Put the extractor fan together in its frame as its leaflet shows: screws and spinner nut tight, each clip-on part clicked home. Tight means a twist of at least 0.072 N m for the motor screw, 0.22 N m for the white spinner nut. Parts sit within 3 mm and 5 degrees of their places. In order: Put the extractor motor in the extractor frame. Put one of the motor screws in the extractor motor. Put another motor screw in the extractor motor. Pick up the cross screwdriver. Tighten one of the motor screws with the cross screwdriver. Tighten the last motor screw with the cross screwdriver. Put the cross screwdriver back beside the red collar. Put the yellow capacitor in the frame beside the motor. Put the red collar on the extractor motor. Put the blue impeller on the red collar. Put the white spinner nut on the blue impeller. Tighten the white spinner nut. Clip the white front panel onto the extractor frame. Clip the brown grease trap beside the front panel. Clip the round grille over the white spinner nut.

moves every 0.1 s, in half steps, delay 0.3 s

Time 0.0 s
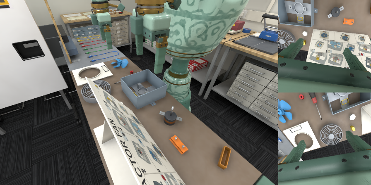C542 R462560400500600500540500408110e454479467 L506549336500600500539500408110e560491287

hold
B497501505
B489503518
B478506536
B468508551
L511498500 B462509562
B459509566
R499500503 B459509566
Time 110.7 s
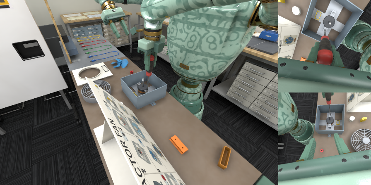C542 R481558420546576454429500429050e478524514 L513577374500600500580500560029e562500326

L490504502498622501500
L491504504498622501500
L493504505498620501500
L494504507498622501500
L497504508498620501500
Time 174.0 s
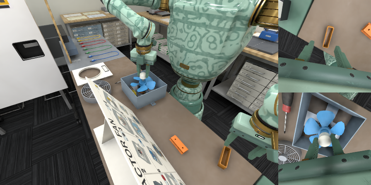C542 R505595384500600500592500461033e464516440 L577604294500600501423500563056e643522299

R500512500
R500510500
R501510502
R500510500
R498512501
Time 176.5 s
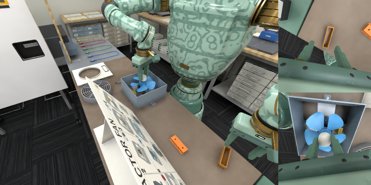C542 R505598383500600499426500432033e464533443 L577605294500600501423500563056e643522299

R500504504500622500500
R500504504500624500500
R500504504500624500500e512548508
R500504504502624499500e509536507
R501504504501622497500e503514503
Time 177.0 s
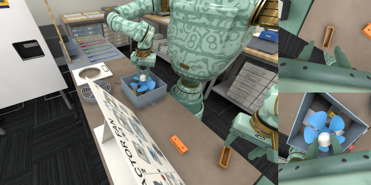C542 R505598383500600499406500534033e465542445 L577605294500600501423500563056e643522299

R501504504500624500500e501508504
R501504504500624500500e501508504
R501504504500624500500e501506504
R501504504499622498500e501504502
R501504504499618498500e501502502
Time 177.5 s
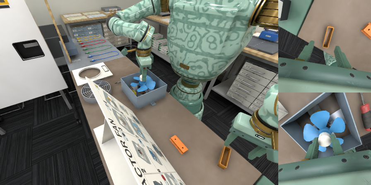C542 R505598383500600499489501599033e466548446 L577604294500600501423500563056e643522299

R501504502500602500500
R501504502502578499500
R501504502500544500500
R501504502500516500500
hold
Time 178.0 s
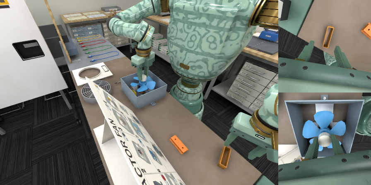C542 R505599384500600499578500563033e467549446 L577604294500600501423500563056e643522299

hold
R501502502500470500510
R501502502500438500500
R501502502500408500500
R500498500500388500500
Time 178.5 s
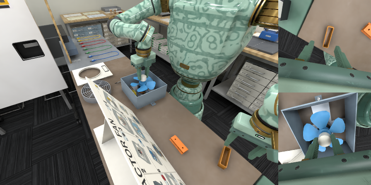C542 R505599384500600499584500554033e467551446 L577604294500600501423500563056e643522299

R500498500500380500500
R500498500500378500500
R501498502500378500500
R501498502500376500500
R500498500500378500500
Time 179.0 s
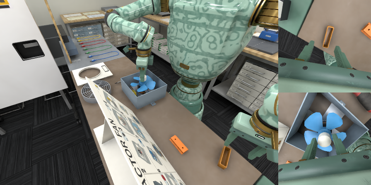C542 R505599384500600499508501600043e465543445 L577604294500600501423500563056e643522299

R500498500499378498500
R500498500499378498500
R500500500498376501500
R500500500498376501500
R501498502500378500500
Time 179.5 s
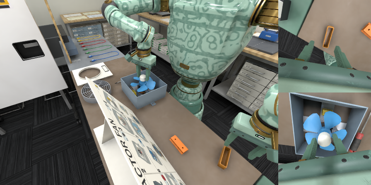C542 R505599384501600500414501551043e464533443 L577605294500600501423500563056e643522299

R501498502500378500500
R500498500500378500500
R500498500500378500500
R500498500500378500500
R501500502500378500500
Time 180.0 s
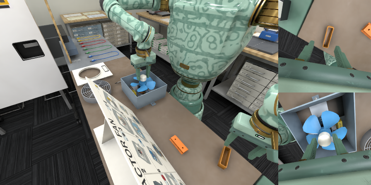C542 R505599384500600499417500445043e464524441 L577605294500600501423500563056e643522299

R501500502500378500500
R500498500500378500500
R500498500500376500500
R500498500500378500500
R501498502500380500500
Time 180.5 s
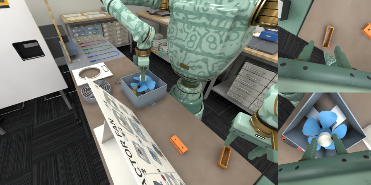C542 R505599384500600499512499401043e465516438 L577605294500600501423500563056e643522299

R501498502500396500500
R503500501500420500500
R500500500500454500500
hold
hold
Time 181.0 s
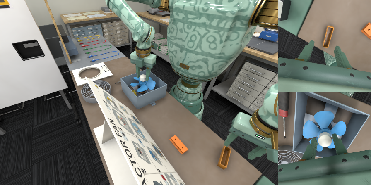C542 R505599384501600499591499458043e467510436 L577604294500600501423500563056e643522299

hold
R500498500500528500460
R502498499500558500460
R501500502500588500462
R501500502500610500500
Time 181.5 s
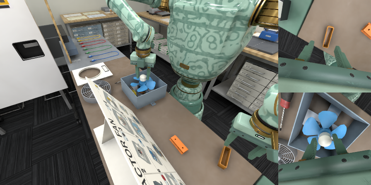C542 R505599384501600499595499469043e467509436 L577604294500600501423500563056e643522299

R501500502500620500500
R501500502500622500500
R501500502502624499500
R501500502502622499500
R501500502500622500500
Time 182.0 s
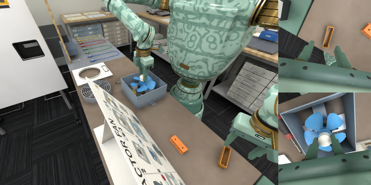C542 R505599384500600499536499407033e466513437 L577605294500600501423500563056e643522299

R501500502500624500500
R501500502502622499500
R501500502502622499500
R501500502499622498500
R501500502499624498500
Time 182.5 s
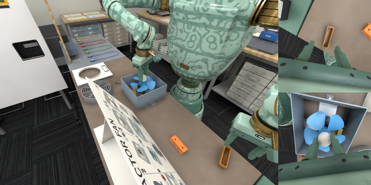C542 R505599384500600499432499427033e464521440 L577605294500600501423500563056e643522299

R501500502499622498500
R501500502502622499500
R501500502501624497500
R501500502499624498500
R499500503500622500500
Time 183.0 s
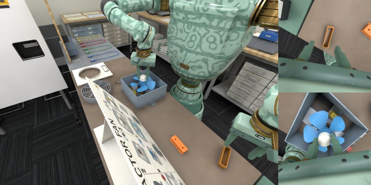C542 R505599384500600499404500527033e463529442 L577605294500600501423500563056e643522299

R499500503500622500500
R499500503500624500500
R499500503500622500500
R499500503500622500500
R499500503500620500500
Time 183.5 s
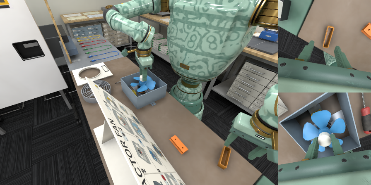C542 R505599384500600500482500598033e464539444 L577605294500600501423500563056e643522299

R499500503500600500500
R499500503500574500500
R499500503500542500500
R499500503500516500500
hold
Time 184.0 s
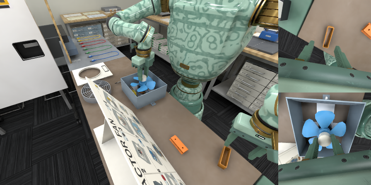C542 R505599383500600500573500568033e466548446 L577605294500600501423500563056e643522299

hold
R501500502500500500500
hold
hold
hold
R501500502500500500500
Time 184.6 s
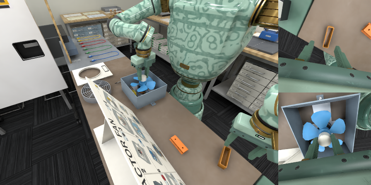C542 R505599383501600500582500558033e467550446 L577605294500600501423500563056e643522299

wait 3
R501500502500470500510
R499500503500438500500
R498500501498408501500
R500500500500390500500
R501498502500380500500
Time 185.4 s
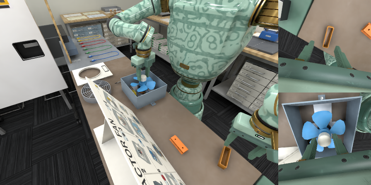C542 R505599384501600500573500568043e467550446 L577605294500600501423500563056e643522299

R500498500500378500500
R500498500500378500500
R500498500500376500500
R501498502499378498500
R501498502499378498500
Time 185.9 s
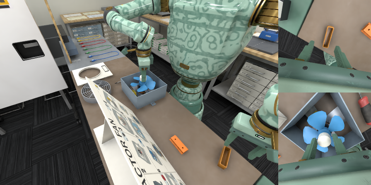C542 R505599384500600500481500598043e465541444 L577604294500600501423500563056e643522299

R500498500500378500500
R502498499500376500500
R502498499500378500500
R501498502499378498500
R501498502499378498500
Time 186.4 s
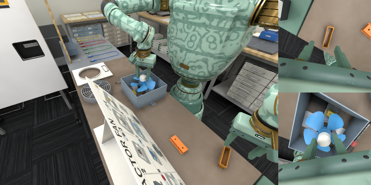C542 R505599384500600500403500526043e464531442 L577604294500600501423500563056e643522299

R500500500500376500500
R500500500498378501500
R500498500500378500500
R500498500500378500500
R500498500500378500500
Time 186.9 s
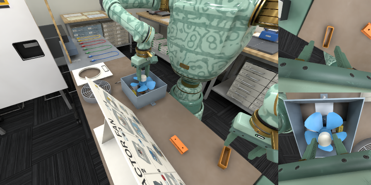C542 R505599384500600500434500425043e464522440 L577605294500600501423500563056e643522299

R500498500500378500500
R503498501500376500500
R503498501500376500500
R500500500500382500500
R500500500500400500500
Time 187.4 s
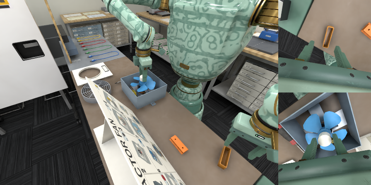C542 R505599384500600499538499407043e465514438 L577605294500600501423500563056e643522299

R500498500500424500500
R500498500500458500500
R501500502500484500500
R501500502
hold
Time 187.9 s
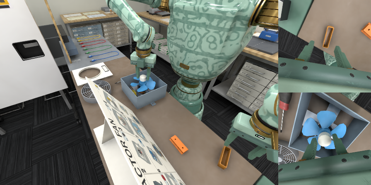C542 R505599384500600499596499470043e467509435 L577605294500600501423500563056e643522299

R500498500500506500460
R500498500500528500460
R500498500500556500467
R500498500500588500500
R500498500500610500500
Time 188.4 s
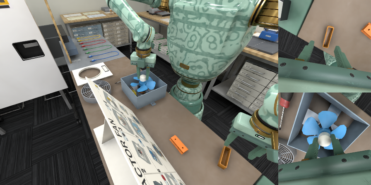C542 R505599384500600499595499470033e467508435 L577605294500600501423500563056e643522299

R500498500500620500500
R500498500500622500500
R501498502500622500500
R499498503500622500500
R501500502500624500500
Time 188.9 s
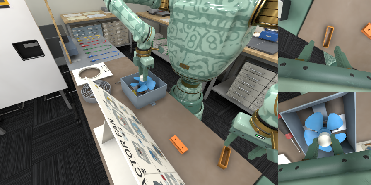C542 R505599384500600499537499407033e466513437 L577604294500600501423500563056e643522299

R501500502500624500500
R501500502499624498500
R501500502499624498500
R499500503500622500500
R499500503500622500500
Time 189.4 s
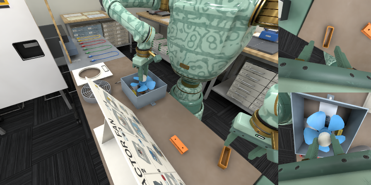C542 R505599384500600499433499426033e464520439 L577604294500600501423500563056e643522299

R499500503500624500500
R499500503500624500500
R499500503500622500500
R499500503500622500500
R499500503500624500500
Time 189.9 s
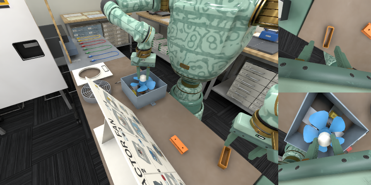C542 R505599384500600499404500526033e464529442 L577605294500600501423500563056e643522299

R499500503500622500500
R499500503500622500500
R499500503500622500500
R499500503500622500500
R499500503500620500500
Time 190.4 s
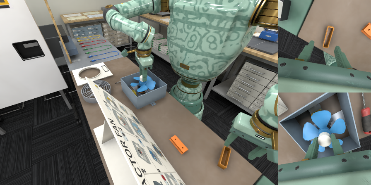C542 R505599384500600500481500598033e464539444 L577605294500600501423500563056e643522299

R499500503500602500500
R499500503500576500500
R499500503500542500500
hold
R499500503500502500500
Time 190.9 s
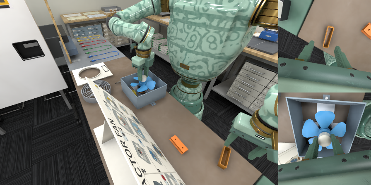C542 R505599383500600500573500569033e466548446 L577605294500600501423500563056e643522299

hold
R501500502500500500500
hold
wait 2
R501500502500500500500
hold
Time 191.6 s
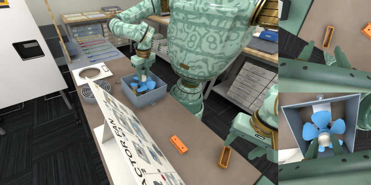C542 R505599383500600500581500558033e467550446 L577605294500600501423500563056e643522299

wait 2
R501500502500494500510
R501500502500470500500
R499500503500442500500
R498498501500412500500
R500498500500390500500
R500498500500378500500
R501498502499378498500
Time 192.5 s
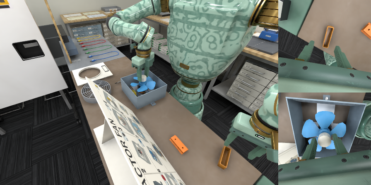C542 R505599384500600500562500579043e466548446 L577605294500600501423500563056e643522299

R501498502499378498500
R500498500500378500500
R500498500500378500500
R500498500500378500500
R500500500499378498500
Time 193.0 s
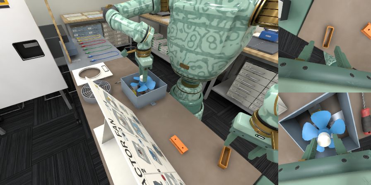C542 R505599384500600500458500591043e464538444 L577604294500600501423500563056e643522299

R501500502499376498500
R503498501500378500500
R502498499500378500500
R500498500500376500500
R500498500499378498500
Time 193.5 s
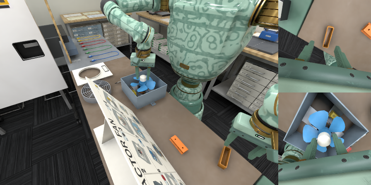C542 R505599384501600500400501504043e464529442 L577605294500600501423500563056e643522299

R500498500499376498500
R500498500500378500500
R500498500498378501500
R501498502500376500500
R501500502500378500500
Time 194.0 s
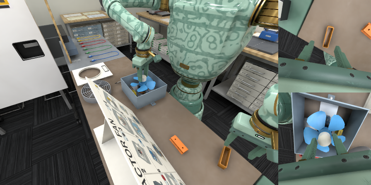C542 R505599384501600500453500412043e464520439 L577604294500600501423500563056e643522299

R500500500500378500500
R500498500500376500500
R500498500500380500500
R503498501500400500500
R503500501500424500500
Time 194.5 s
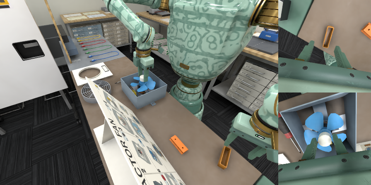C542 R505599384500600499558499419043e466513437 L577605294500600501423500563056e643522299

R500498500500458500500
hold
hold
hold
R501500502500528500460
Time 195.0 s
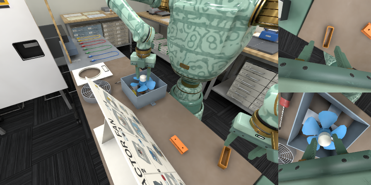C542 R505599384501600499597499474043e467508435 L577605294500600501423500563056e643522299

R501502502500558500460
R501502502500590500467
R501502502500610500500
R501502502502622499500
R501502502502624499500
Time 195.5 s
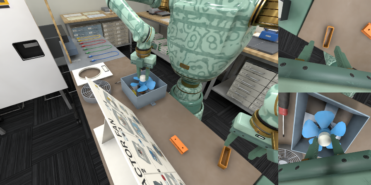C542 R505599384500600499586499449033e467509436 L577604294500600501423500563056e643522299

R501502502500624500500
R501502502500624500500
R501502502502624499500
R501502502502626499500
R501502502500626500500
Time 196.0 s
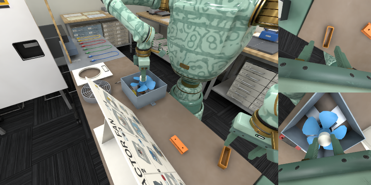C542 R505599384500600499495499400033e465516438 L577605294500600501423500563056e643522299

R501502502500624500500
R501502502500624500500
R501502502500622500500
R501502502500624500500
R501502502500624500500
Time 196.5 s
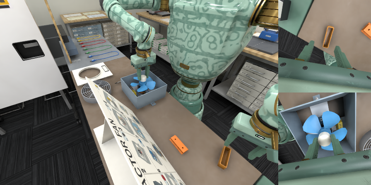C542 R505599384500600499408500461033e464524440 L577605294500600501423500563056e643522299

R499502503500622500500
R499502503500622500500
R499502503500624500500
R499502503500624500500
R499502503500624500500
